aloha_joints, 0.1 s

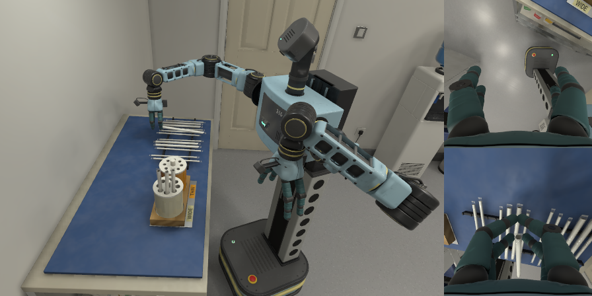R joints 95 72 -95 92 99 -85 125, 483 -379 117, 2 14 -99, -25 -96 -14, 0, tips 18 -7 131, 19 6 131, -19 14 131, -19 -13 132. L joints 169 86 -131 128 -62 116 -43, 301 330 290, 0 0 -100, 0 -100 0, 112, tips 19 66 131, 19 -66 131, -19 -66 131, -19 66 131. Torso joints 683. Base. Camera 668 727 795, -35 -73 -58, -92 39 7
[2.942, 1.498, -2.295, 2.234, -1.080, 2.016, -0.756, 1.00, 0.019, 0.066, 0.131, 0.019, -0.066, 0.131, -0.019, -0.066, 0.131, -0.019, 0.066, 0.131, 1.659, 1.256, -1.666, 1.612, 1.720, -1.491, 2.178, 0.00, 0.018, -0.007, 0.131, 0.019, 0.006, 0.131, -0.019, 0.014, 0.131, -0.019, -0.013, 0.132, 0.683, 0.000, 0.000, 0.000]

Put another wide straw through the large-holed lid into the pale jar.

[2.941, 1.497, -2.295, 2.233, -1.081, 2.015, -0.757, 1.00, 0.019, 0.066, 0.131, 0.019, -0.066, 0.131, -0.019, -0.066, 0.131, -0.019, 0.066, 0.131, 1.712, 1.343, -1.565, 1.814, 1.789, -1.427, 2.151, 0.00, 0.019, -0.006, 0.131, 0.019, 0.003, 0.130, -0.019, 0.010, 0.130, -0.019, -0.009, 0.130, 0.683, 0.000, 0.000, 0.000]
